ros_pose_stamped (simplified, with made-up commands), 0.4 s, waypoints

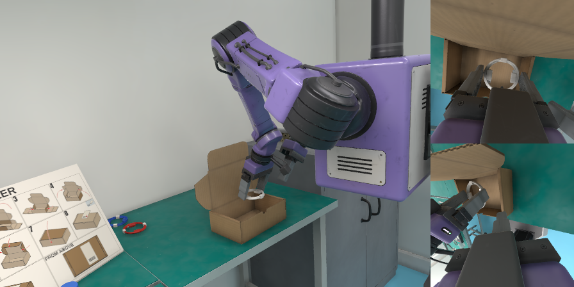R 427 -152 130, 16 51 -84, 5 -86 -51, 0. L 477 -43 107, 37 -1 -93, -4 -100 0, 80. Base. Camera -207 752 504, 71 -67 -21, -70 -71 -9
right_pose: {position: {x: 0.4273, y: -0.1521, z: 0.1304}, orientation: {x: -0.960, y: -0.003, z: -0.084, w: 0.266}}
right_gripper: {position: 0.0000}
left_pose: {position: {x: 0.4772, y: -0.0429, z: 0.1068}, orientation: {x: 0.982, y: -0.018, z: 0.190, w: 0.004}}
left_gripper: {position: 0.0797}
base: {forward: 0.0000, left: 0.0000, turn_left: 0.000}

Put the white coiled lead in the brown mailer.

right_pose: {position: {x: 0.4273, y: -0.1518, z: 0.1305}, orientation: {x: -0.960, y: -0.003, z: -0.084, w: 0.266}}
left_pose: {position: {x: 0.4828, y: -0.0436, z: 0.0622}, orientation: {x: 0.982, y: -0.018, z: 0.190, w: 0.004}}
left_gripper: {position: 0.0600}
